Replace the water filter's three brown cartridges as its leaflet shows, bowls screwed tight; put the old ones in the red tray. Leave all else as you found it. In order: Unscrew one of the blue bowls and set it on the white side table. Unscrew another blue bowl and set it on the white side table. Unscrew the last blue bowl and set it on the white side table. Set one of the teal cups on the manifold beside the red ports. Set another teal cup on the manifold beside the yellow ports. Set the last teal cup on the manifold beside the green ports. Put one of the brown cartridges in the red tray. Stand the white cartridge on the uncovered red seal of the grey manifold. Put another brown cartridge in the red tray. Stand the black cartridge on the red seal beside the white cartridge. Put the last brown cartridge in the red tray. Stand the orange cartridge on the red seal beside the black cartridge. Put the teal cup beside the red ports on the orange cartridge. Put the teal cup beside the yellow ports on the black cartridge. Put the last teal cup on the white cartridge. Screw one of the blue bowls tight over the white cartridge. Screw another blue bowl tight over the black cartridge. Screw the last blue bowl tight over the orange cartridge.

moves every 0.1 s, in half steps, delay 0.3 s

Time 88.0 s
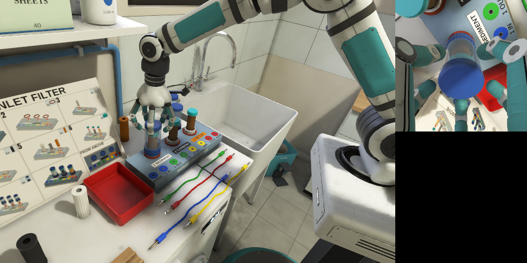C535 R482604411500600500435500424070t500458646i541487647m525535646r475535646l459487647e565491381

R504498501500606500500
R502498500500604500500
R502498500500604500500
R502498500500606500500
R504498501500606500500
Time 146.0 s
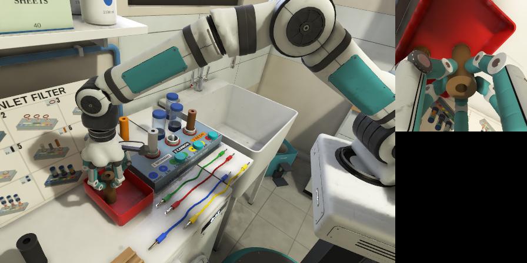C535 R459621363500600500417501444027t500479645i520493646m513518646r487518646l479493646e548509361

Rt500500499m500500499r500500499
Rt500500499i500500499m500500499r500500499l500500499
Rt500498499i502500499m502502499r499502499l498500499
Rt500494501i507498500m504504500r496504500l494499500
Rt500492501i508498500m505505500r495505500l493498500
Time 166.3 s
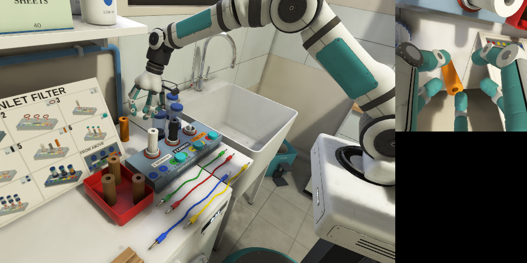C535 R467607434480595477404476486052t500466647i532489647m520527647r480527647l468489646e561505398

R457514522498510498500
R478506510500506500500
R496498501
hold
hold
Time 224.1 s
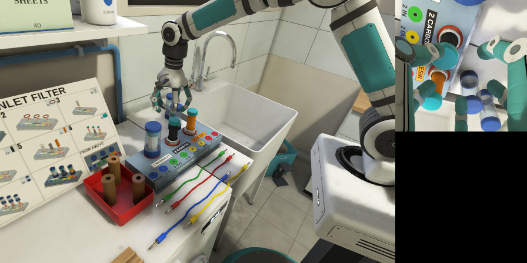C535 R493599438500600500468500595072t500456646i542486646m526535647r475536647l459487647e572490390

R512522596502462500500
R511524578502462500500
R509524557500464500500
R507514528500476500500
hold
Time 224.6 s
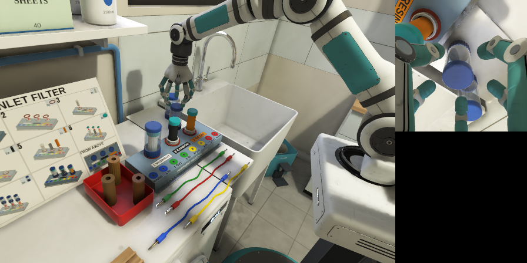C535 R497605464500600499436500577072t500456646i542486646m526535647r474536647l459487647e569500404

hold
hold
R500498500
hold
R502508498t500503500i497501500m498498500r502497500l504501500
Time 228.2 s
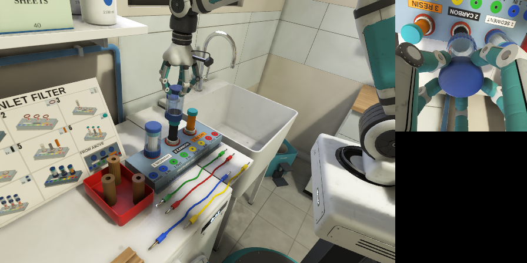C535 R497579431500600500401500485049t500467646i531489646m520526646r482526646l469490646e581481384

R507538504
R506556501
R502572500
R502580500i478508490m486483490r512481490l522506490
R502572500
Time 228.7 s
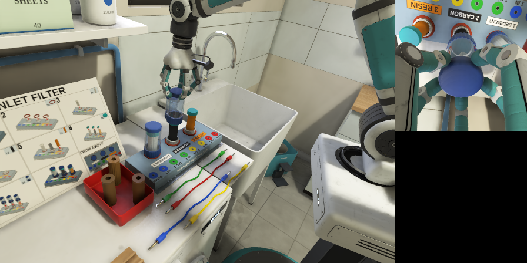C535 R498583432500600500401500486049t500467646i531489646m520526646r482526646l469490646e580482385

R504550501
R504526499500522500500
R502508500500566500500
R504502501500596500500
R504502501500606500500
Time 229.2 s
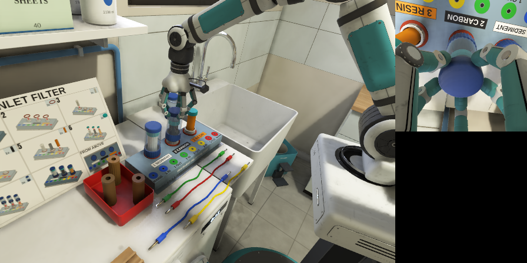C535 R498602432500600500401500486049t500467646i531490646m519526646r481526646l469489646e574487388

R504502501500608500500
R504502501500610500500
R504502501500610500500
R504502501500608500500
R504502501500608500500
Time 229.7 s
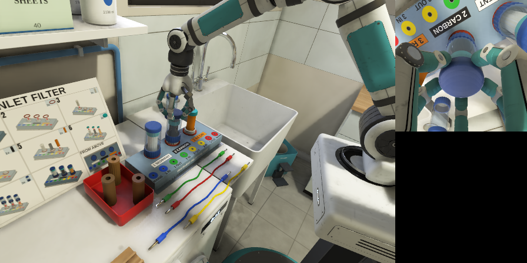C535 R498602432500600500421500561049t500467646i532490646m519527646r481526646l469490646e574487388

R504502501502610500500i478506490m486482490
R504502501502610500500
R502502500500608500500
R502502500500608500500
R502502500500610500500
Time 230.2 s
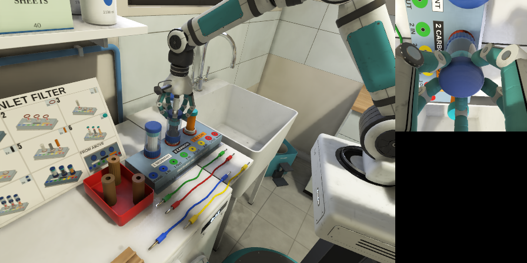C535 R498603431500600500508500600049t500467646i532490646m519526646r481526646l469490646e574487388

R502504500502610500500t500508497i488503496m493490496r507490496l511504496
R504504501502608500500t500499500i499500500m500499500r501500500l501500500
R502502500500608498500i501500500m500501500r500501500l500499500
R502504500500608498500m500501500r499500500l500499500
R502504500500586500500t500499500i501500500r499500500l500499500
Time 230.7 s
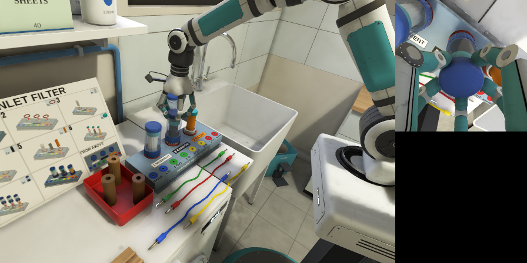C535 R498603431500600500583500555049t500467646i531490646m519526646r481526646l469490646e574487388

R504502501500544500500i501500500m500501500r499500500l499500500
Rt500495500i505499500m503504500r497504500l495498500
Rt500492500i507498500m505507500r494507500l491497500
Rr495506500
Rt500497500l496499500
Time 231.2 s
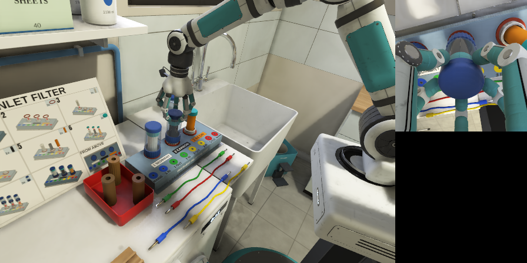C535 R498604431500600500596500471054t500465646i533489646m520528647r480528647l467489647e573488388

Rt500499500
R502496500500476500500
R502498500500436500500
R502498500500406502500
R502498500500396502500
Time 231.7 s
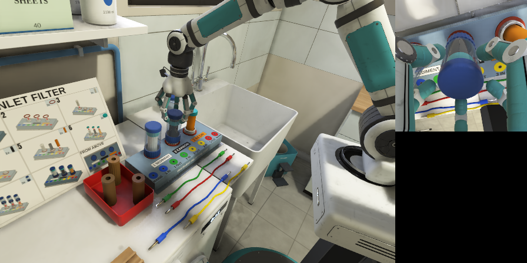C535 R498604431501600500596499471070t500457646i540487646m525535647r475535647l459487647e573488388

R502498500500396500500
R502498500500394500500
R502498500500394500500
R504498501500396500500
R502498498500396500500
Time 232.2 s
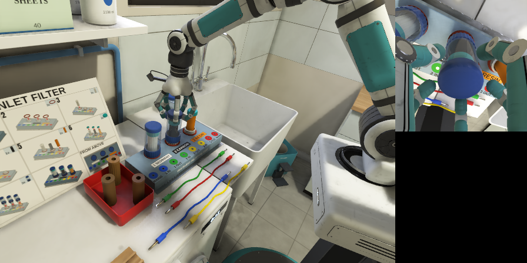C535 R498603431500600500588500548070t500457646i540487646m525535647r474535647l459487647e574488388

R502498500500394500500
R502498500500394500500
R502498500498396500500
R502498500498396500500
R502500500500396500500
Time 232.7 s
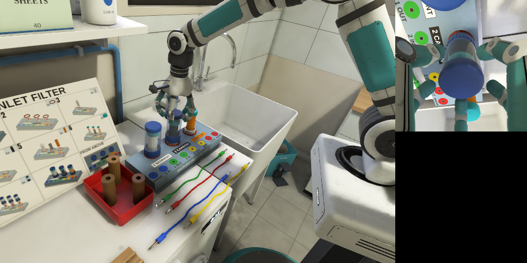C535 R498603431500600501510499600070t500457646i540487646m525535647r474535647l459487647e574487388

R502500500500394502500
R502498500500394500500
R504498501500396500500
R502498498500396500500
R502498500500396500500
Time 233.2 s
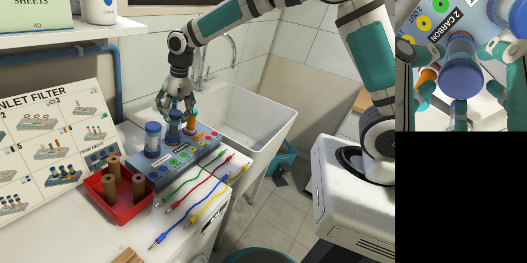C535 R498604431500600500430500571070t500457646i540487646m525535647r474535647l459487647e574488388

R502498500500394500500
R502498500500394500500
R502498500500396500500
R502498500500396500500
R502498500500394500500
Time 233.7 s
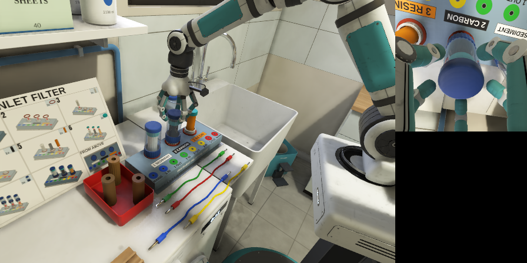C535 R498603431500600500404500472070t500457646i540487646m525535647r474535647l459487647e574488388

R502498500500394500500
R502498498500396500500
R502498498500396500500
R504498501500394500500
R504498501500394500500t500503500i497501500m498497500r503497500l504501500
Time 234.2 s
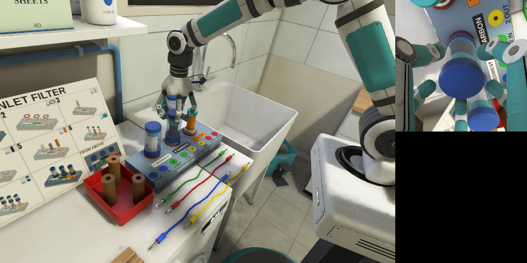C535 R498603431500600500469500405070t500457646i540487646m525535647r474535647l459487647e573488388

R502498500498396500500t500506500i494502500m496494500r505494500l507502500
R502498500500442500500t500509500i491503500m494492500r506492500l510503500
R502498500500526500500t500510500i490503500m494492500r503495500l505502500
R502498498500586502500t500504500i495501500m497496500r503495500l505502500
R502500500500606502500t500499500i499501499m499499499r501498499l502501499
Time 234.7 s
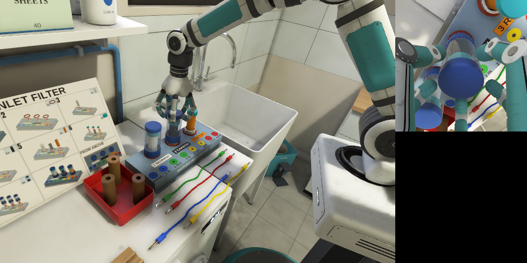C535 R498603431501600500561500421064t500460646i538488646m524533647r477533647l462488647e573488388

R502500500500608500500t500510496i484506493m490486493r510486493l517505493
R502500500500608500500t500523489i469511483m481474483r519474483l531510483
R502498500500608500500t500531482i458515471m474465471r525465471l541513471
R502496500500608500500m475466472r525466472l540513472
R502496500500606500500i459513472r524467473
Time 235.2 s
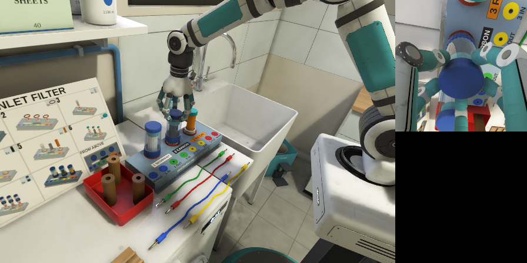C535 R498604431500600500502500400051t500466646i532489646m520527646r481527646l468490646e573488388

R502496498500606500500i459512472
R502496498500608500500t500529484l539512474
R502496498500608502500
R502496498500608502500
R502496498500608500500
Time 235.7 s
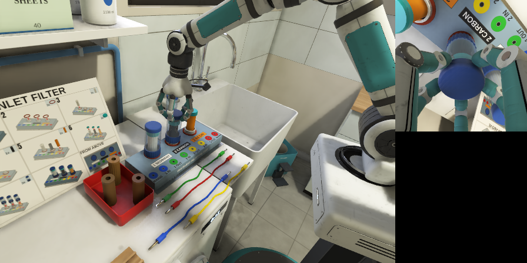C535 R498604431500600500418500443048t500468645i531491646m519526646r482526646l470491646e573488389

R502496498500608500500
R502496498502606500500
R502496500502606500500
R500496500500608500500i459511472r525467473
R500496500500608500500
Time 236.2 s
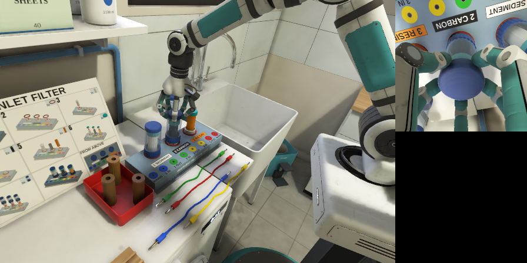C535 R498604431500600499408500538048t500468645i531491646m519526646r481526646l470490646e574488389

R502496500500608500500
R502496500500608500500
R500496500502608500500
R500496500502606500500
R502496500500606500500
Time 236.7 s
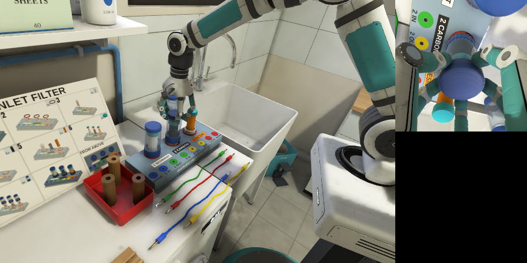C535 R498604431500600500481500598048t500468645i531491646m519526646r482526646l470491646e573488389

R502496500500608500500
R502496500500608500500t500519492i472507486m485477487r517478487l526508487
R502496500500608500500t500503499i495501499m497496499r503496499l505502499
R502496500500608500500t500499500i500500501m499500500r499500500l500499500
R502498500500608498500i500501500m500501500
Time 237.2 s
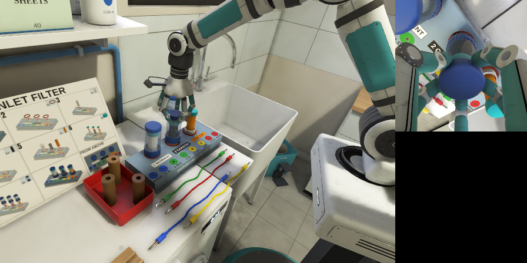C535 R498605431500600500572500569048t500468645i531491646m519526646r482526646l470491646e573488388

R502498500500598500500t500500499i500501499r500500499l500500499
R502498500500558500500t500500499i500500499m500500499l500500499
R502498500500520500500t500497499i503499499m501502499r499502499l497499499
Rt500491501i508497500m505507500r495507500l492497500
Rt500491501m505508500r494508500l491497500
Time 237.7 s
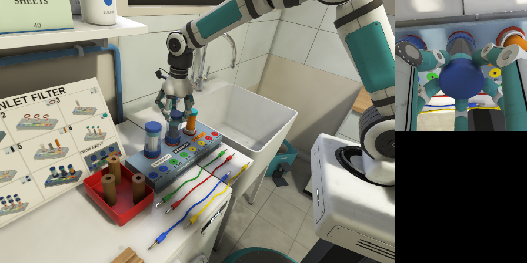C535 R498604431500600500598500480053t500466646i533490647m520528647r480528646l468490646e573488388

Rt500495501m504505500r496505500l494498500
R504498499500490500500i502499500r498502500l498499500
R504498499500452500500
R502498500500416500500
R502498500500398500500
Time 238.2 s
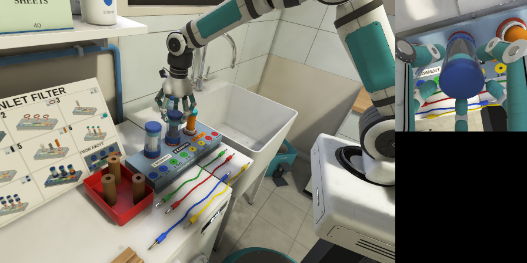C535 R498604431500600500596500471070t500457646i540487646m525535646r475535646l459487646e573488388

R502498500500394500500
R502498500500394500500
R502498500498396500500
R504498501498396500500
R504498501500396502500
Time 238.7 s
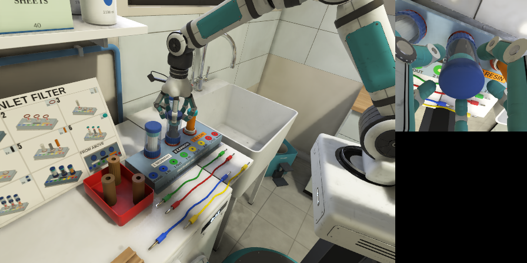C535 R498604431500600501595499532070t500457646i541487646m526535646r475535646l459487646e573488388

R502498500500394502500
R502498500500394500500
R502500500500396500500
R502498500500396500500
R504498501500394500500
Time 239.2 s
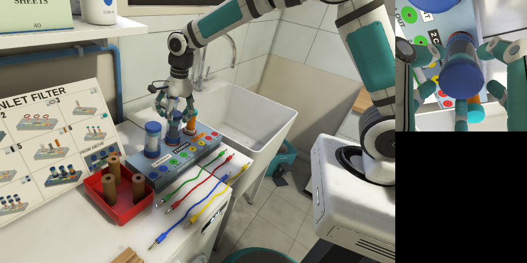C535 R498604431499600500517500599070t500457646i541487646m526535646r475535646l459487646e574488388

R502498500500394500500
R502498500500396500500
R502498500500396500500
R502498500500394500500
R502498500500394500500
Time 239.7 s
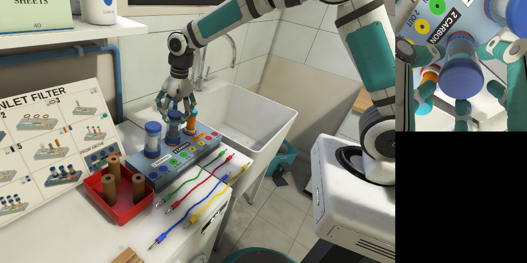C535 R498604431500600500428500569070t500457646i541487646m526535646r475535646l459487646e573488388

R502498500500396500500
R502498500500396500500
R502498500500396500500
R502498498500394500500
R504498499500394500500
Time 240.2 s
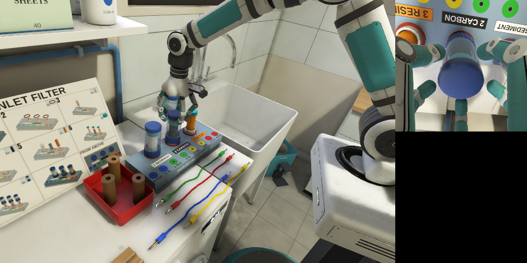C535 R498604431500600500402500480070t500457646i541487646m526535646r475535646l459487646e573488389

R504498501500396500500
R502498500500396500500
R502498500500394500500
R502498500500394500500
R502498500500396502500t500501500i498500500m499499500r500499500l501500500
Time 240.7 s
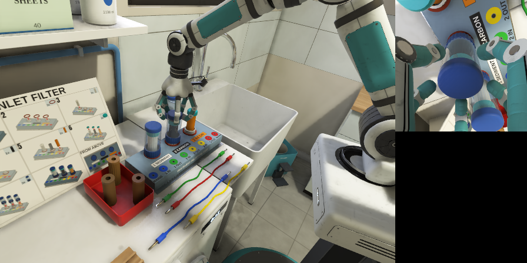C535 R498604431500600500462500408070t500457646i541487646m526535646r475535646l459487646e573488389

R502498500500396502500t500504500i495501500m497496500r503496500l504501500
R504498501500414500500t500508500i492503500m495494500r505493500l507502500
R502498500500490500500t500510500i490503500m494492500r506492500l510503500
R502500500500566500500t500502500i499501500m499499500r501499500l501500500
R502500500500602500500t500508497i488504495m493490496r507490496l512504496
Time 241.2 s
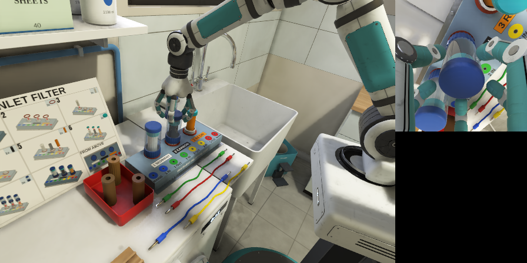C535 R498604431500600500555500416068t500459646i539487646m525534646r475534646l460487646e573488388

R502498498500608500500t500519491i473510486m483477487r516477487l526508487
R502498498500608500500t500530484i460513474m476467475r524467475l538512475
R502496500500608500500t500530484i461513474m476468475r523467475l538512475
R502496500500608500500t500529484i462514474r523468475l538511475
R502496500500608500500l538510476
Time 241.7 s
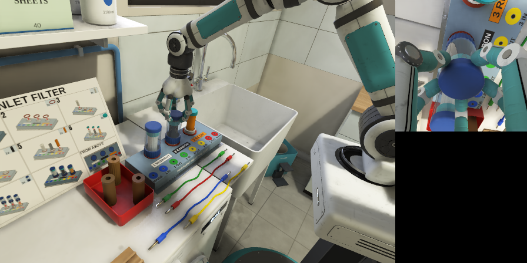C535 R498605431500600500511500401050t500467645i531489645m520526645r481527645l469490645e573488389

R502494500500608500500r522467475l538509476
R502494500500608500500
R502496500500606500500
R502496500500606502500
R502496500500608502500
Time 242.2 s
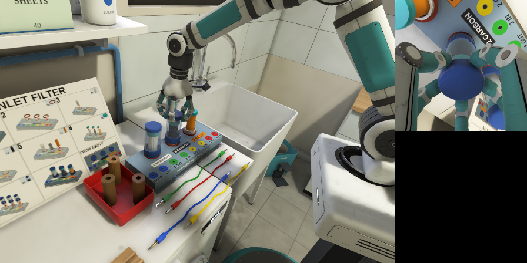C535 R498605431500600500429500429048t500468645i530489645m519525645r482526645l469491645e573488389

R502494500500608500500
R502494500500608500500
R502496500500608500500r522467475l539508476
R502496500500608502500
R502496500500606500500
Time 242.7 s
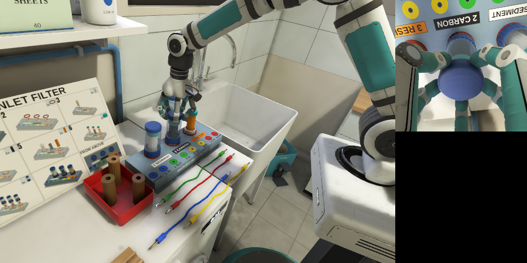C535 R498605431500600500405500530048t500468645i530489645m519526645r482526645l469491645e573488389

R502496500500606500500
R502496500502608500500
R502496500502608500500
R502496500500608500500
R502496500500608502500
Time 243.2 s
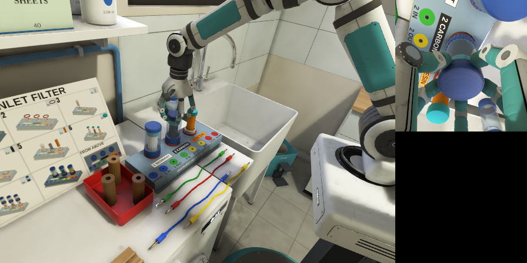C535 R498605431500600500473500596048t500468645i530490645m518526645r481526645l469490645e573488389

R502496498502608500500
R502494498502606500500t500524488i469511481m481474482r519473481l533507481
R502496498500606500500t500509496i487504495m492489495r508489495l514503495
R502496498500608500500t500499500i499500500m500499500r500499500l500500501
R502496498500608498500i501500500m500500499r499500500
